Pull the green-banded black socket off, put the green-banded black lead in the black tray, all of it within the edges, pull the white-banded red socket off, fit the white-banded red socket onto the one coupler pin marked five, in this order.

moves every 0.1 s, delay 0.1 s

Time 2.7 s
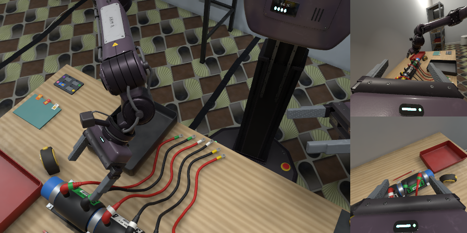C552 R450672334439568459446501584110e463618434 L558628338400507499502539592110e693631378

R511512497501501500500
R507506499
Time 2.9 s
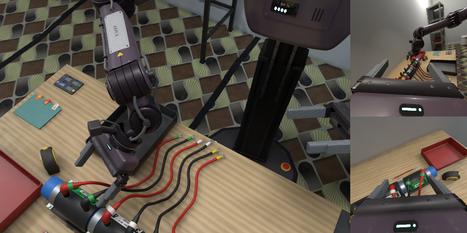C552 R453676333438568461447500585110e464620431 L558628338400507499502539592110e694631378

hold
hold
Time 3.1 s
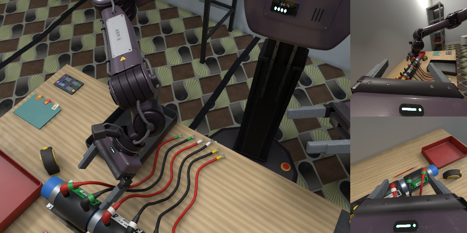C552 R453676333438568461447501585110e465620431 L558628338400507499502539592110e694631378

R500499501
hold
R500500501501500500460
R498502499500500500460
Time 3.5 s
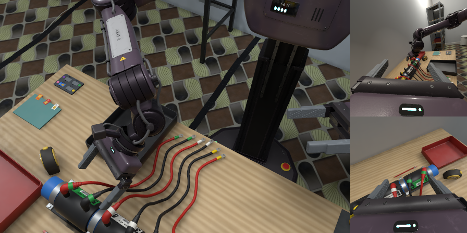C552 R453676333438568461447500585110e465620430 L558628338400507499502539592110e693631378

R496505498500500500460
R494507498
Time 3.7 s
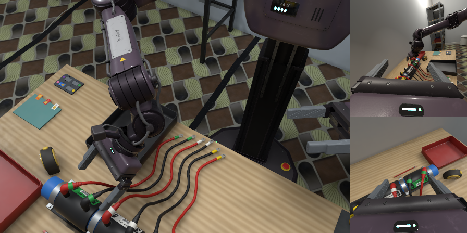C552 R453677332438568461447500585108e465620430 L558628338400507499502539592110e693631378

R494507497500500501460
R495507497499500500460
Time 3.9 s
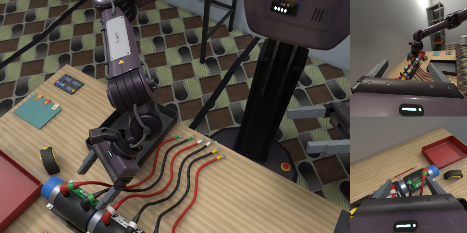C552 R451679331438568461447499585072e465620430 L558628338400507499502539592110e693631378

R495507497499500500470
R495508497
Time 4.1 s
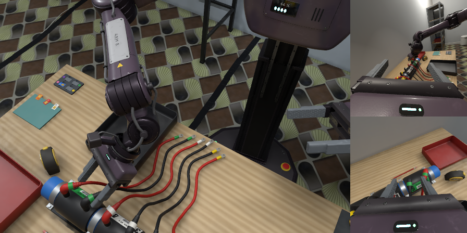C552 R450680330438568461447500585050e465620430 L558628338400507499502539592110e693631378

R495509497
R494511497500499500500
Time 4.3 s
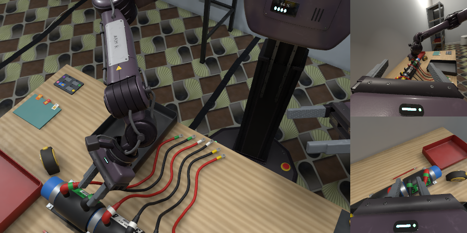C552 R449682330438568461447500585042e465621430 L558628338400507499502539592110e693631378

R493513497
R493514496
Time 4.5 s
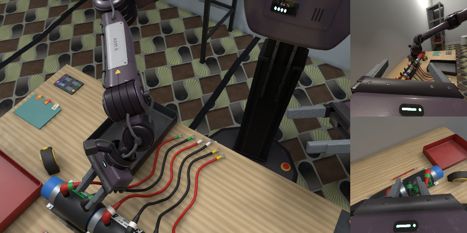C552 R447686328438568461446500584042e466621429 L558628338400507499502539592110e694631378

R494514497
R495512498
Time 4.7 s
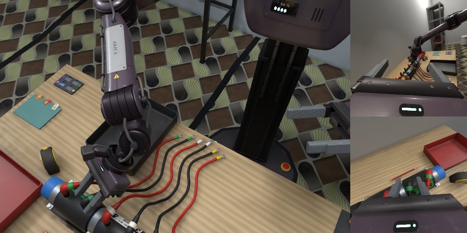C552 R445689328438568461446500584042e466622429 L558628338400507499502539592110e694631378

R497509499
hold
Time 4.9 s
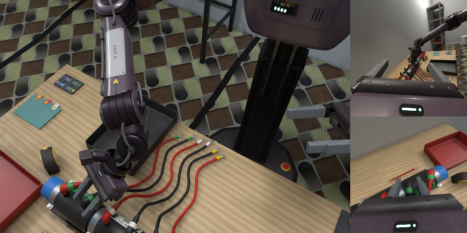C552 R444692327438568461446500584042e467622428 L558628338400507499502539592110e694631378

hold
R500499501500500500460
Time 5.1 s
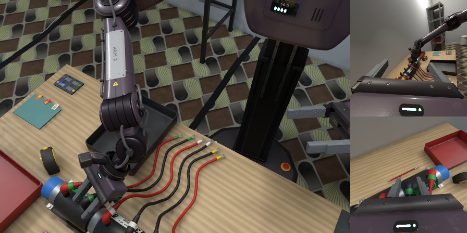C552 R444692327438568461446500584042e467622428 L558628338400507499502539592110e694631378

R500499501500500500460
R500499501500500500460
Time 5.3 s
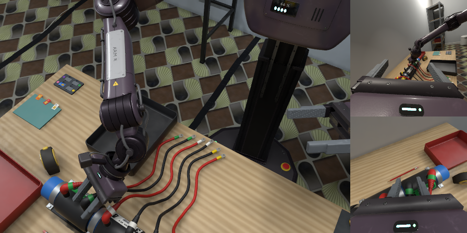C552 R444692327438568461446500584038e467622428 L558628338400507499502539592110e694631378

hold
R500499501500500500469
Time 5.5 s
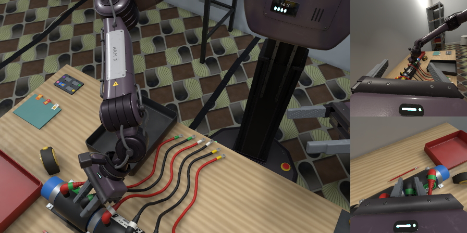C552 R444692327438568461446500584017e467622428 L558628338400507499502539592110e694631378

hold
hold
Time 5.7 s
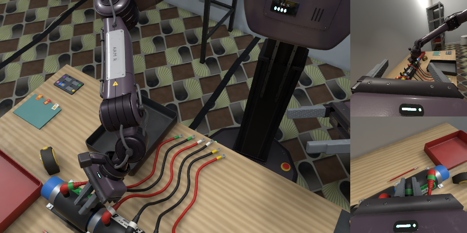C552 R444692327438568461446500584017e467622428 L558628338400507499502539592110e693631378

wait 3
R501497500 L501498501
R501493500e501494497 L501493501e498496499
R501484500e501485497 L501486501e498487499
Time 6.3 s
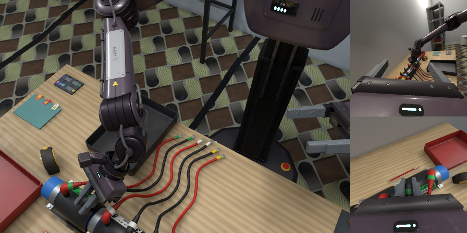C552 R444692327438568461446499584017e467621428 L558627338400507499502539592110e693630378

R501473500e501479498 L502479502e498481499
R502463500e500476498 L503473504e498479498
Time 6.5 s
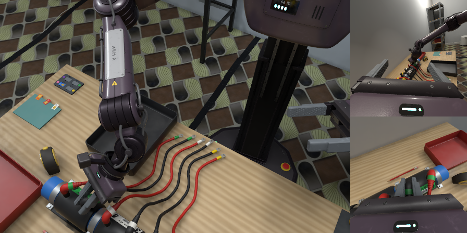C552 R444690327439569462446499584017e467617428 L557623338400507499502538592110e694625378

R502469502e500477498 L503473504e498480497
R500479502e501481498 L502479501e498483498
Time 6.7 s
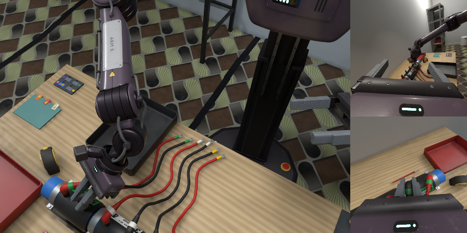C552 R444681327438568461446500584017e466611428 L558617339400507499502539592110e694620377

R499481500e502482497 L500481499e498483498
R500482500e502481497 L499481500e498483498
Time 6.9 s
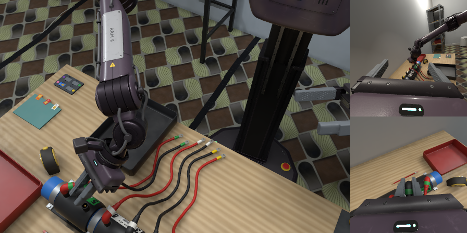C552 R444677327438568461446500584017e466607428 L558613338400507499502539592110e694616377

R500480502e501481498 L500480501e498483499
R501481503e501481498 L501481502e498483499
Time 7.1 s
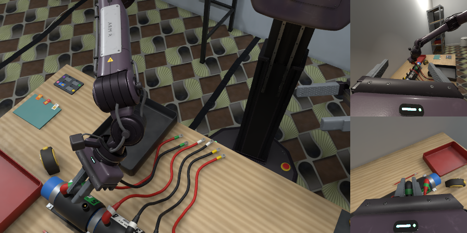C552 R444673326438568461446500584017e466603428 L558609338400507499502539592110e693612377

R501486502e502483497 L502486503e498484500
Re503492496
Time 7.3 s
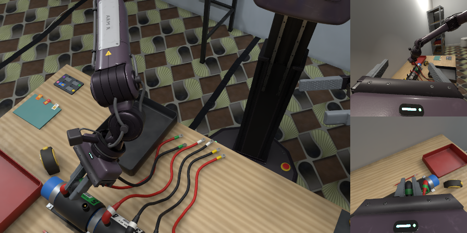C552 R444668327438568461446500584017e466599428 L558604338400507499502539592110e694608378

hold
hold
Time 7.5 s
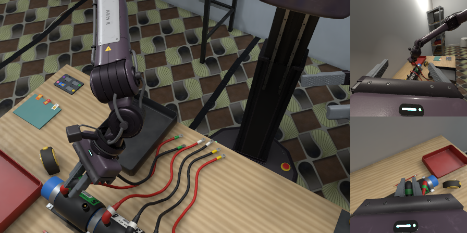C552 R444669327438568461446500584017e467598428 L558604338400507499502539592110e694607378

hold
hold
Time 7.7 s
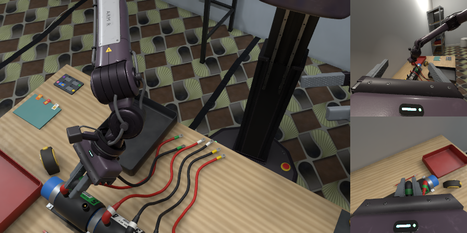C552 R444669326438568461446500584017e467599428 L558604338400507499502539592110e694607378

R504493505499499500500
R509486507499497500500
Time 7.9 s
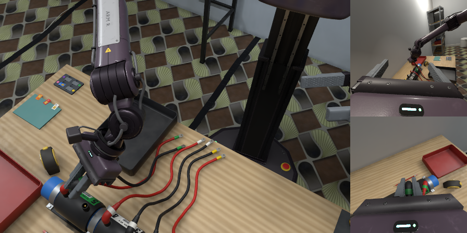C552 R444668327438568461446500584017e466598429 L558604338400507499502539592110e694607378

R516476511499494501500
R522468514499492501500
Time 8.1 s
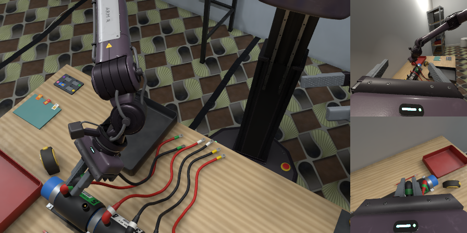C552 R447665328439568458443500582017e464597432 L558604338400507499502539592110e694607378

R527461516499490501500
R529457516499489502500
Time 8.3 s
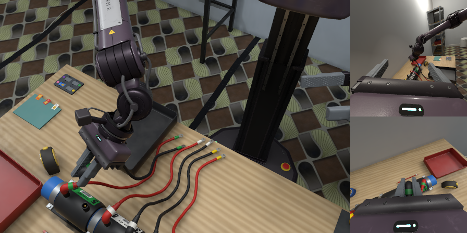C552 R452657331442567453438501578017e462594437 L558604338400507499502539592110e694607378

R529455514498488502500
R528454511498487501500
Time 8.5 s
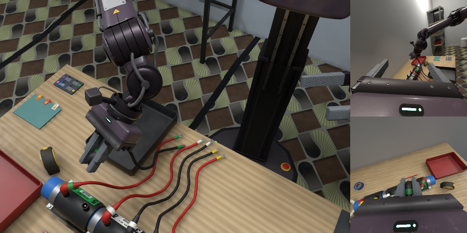C552 R459647335445565447431500572017e460591442 L558604338400507499502539592110e694607378

R526455507499487501500
R523457501499488502500
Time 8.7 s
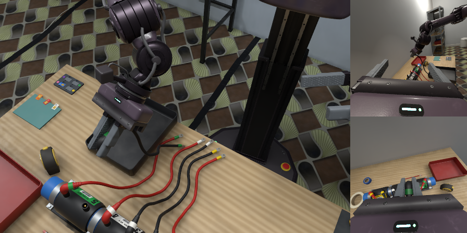C552 R466635337451563439422501563017e459589444 L558604338400507499502539592110e694607378

R517459492499489502500
R511461484498489501500e499487495
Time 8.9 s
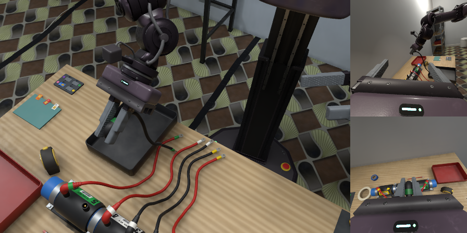C552 R470626335456562435417500556017e459586444 L558604338400507499502539592110e693607378

R503467475498490501500e501489491
R495474470499491501500e502493488
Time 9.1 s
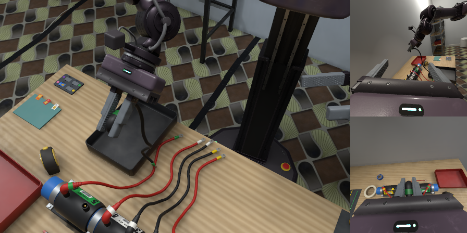C552 R471620331459561432414500551017e459584443 L558604338400507499502539592110e693607378

R490478476498491500500
R487481488498491500500
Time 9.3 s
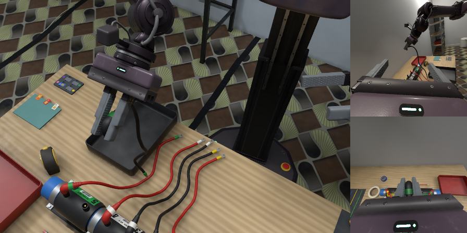C552 R469615324464560429411500545017e459582441 L558604338400507499502539592110e694607378

R486484505498491501500
R487489518498492501500
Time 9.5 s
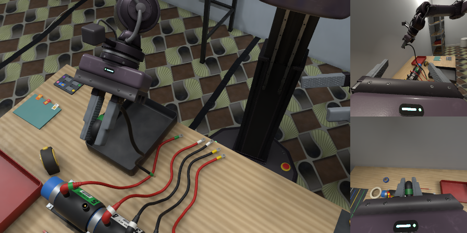C552 R466612322469559426408500539017e458581446 L558604338400507499502539592110e694607378

R490494525498493500500
R492496526498494500500
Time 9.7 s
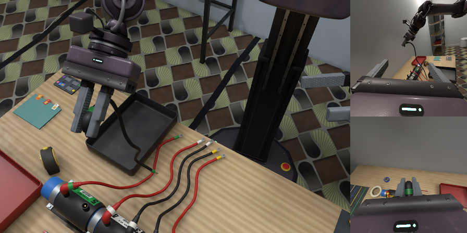C552 R463610327473558423406500534017e457581454 L558604338400507499502539592110e694607378

R492497525499495500500
R493498524499495500500
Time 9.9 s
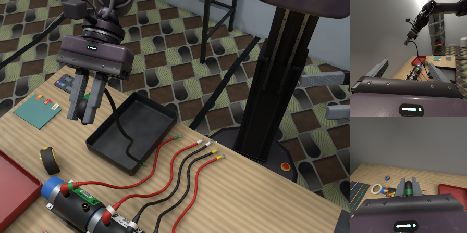C552 R461609333476557421404500529017e457580461 L558604339400507499502539592110e694607378

R494498520500496500500
R496498516500497500500
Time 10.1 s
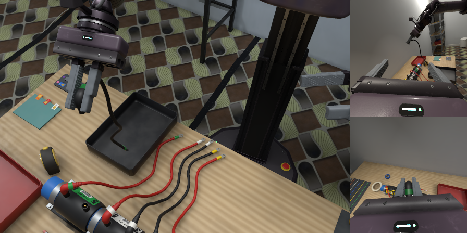C552 R460609338479556420403500526017e457579467 L558604338400507499502539592110e693607378

R499498509
hold
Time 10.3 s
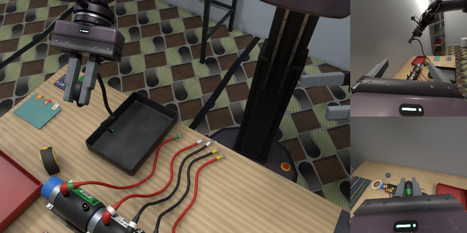C552 R459609340480556420403500524017e458579470 L558604338400507499502539592110e693607378

hold
hold
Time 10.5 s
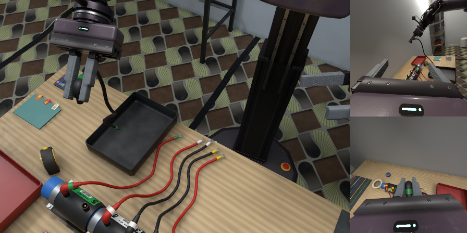C552 R459609341480556419403501524017e458579470 L558604338400507499502539592110e693607378

hold
R501499502
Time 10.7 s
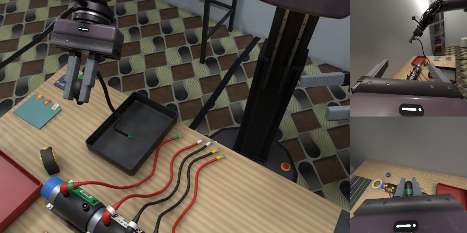C552 R459609340480556420403501524017e458579470 L558604338400507499502539592110e693607378

R501498503
R501498503
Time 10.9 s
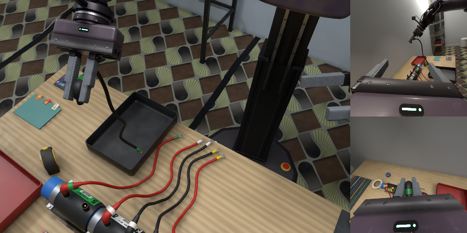C552 R459609341480556420403500524017e458579470 L558604338400507499502539592110e693607378

hold
hold
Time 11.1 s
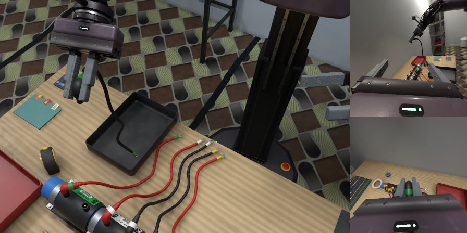C552 R459608341480556420403500524017e458579471 L558604338400507499502539592110e693607378

hold
hold
